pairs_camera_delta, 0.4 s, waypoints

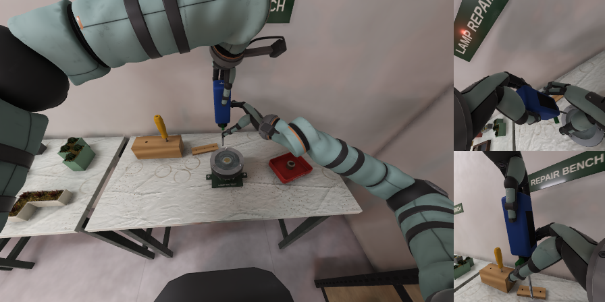R -7 -89 450, -90 21 39, -7 -94 35, 76, tips 13 -5 105, 18 83 106, 4 83 105. L -9 -142 403, -3 69 72, 35 69 -64, 36, tips 5 -13 104, 19 -59 105, 6 -63 105. Base. Head -4 40. Camera 535, 1 -67 -75

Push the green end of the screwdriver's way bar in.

R: position x=-1 y=+1 z=-1 rotation rx=+0.1 ry=+0.1 rz=+0.0 grip=-5 thumb thumb_x=+0 thumb_y=+4 thumb_z=+0 index index_x=+0 index_y=+1 index_z=+0 middle middle_x=+0 middle_y=-5 middle_z=+0 | L: position x=+0 y=-1 z=-1 grip=-15 thumb thumb_x=+8 thumb_y=-33 thumb_z=-9 index index_x=-2 index_y=+20 index_z=-7 middle middle_x=-1 middle_y=+11 middle_z=-3 | base forward=+0 left=+0 turn_left=+0.0 | head pan=+0.1 tilt=+0.0
